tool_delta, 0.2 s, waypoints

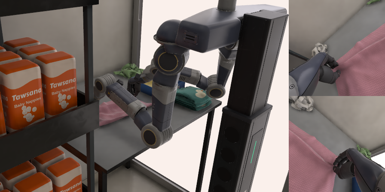R -13 734 1504, -5 100 5, -73 -7 68, 0, tips 17 44 122, 21 58 125, 4 56 125, -13 53 121, -27 55 109. L -204 735 1310, -5 100 5, 68 8 -73, 0, tips 16 -44 121, 20 -58 124, 4 -58 124, -12 -55 122, -27 -57 109. Base. Camera 1560, 2 44 90, 100 -6 0

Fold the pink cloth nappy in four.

R496512481483500500500t501514494i499489496m501495498r500499500l500499500 L500491481516501500500t501490496i500508497m500502499r500500500l500500500 B500500500
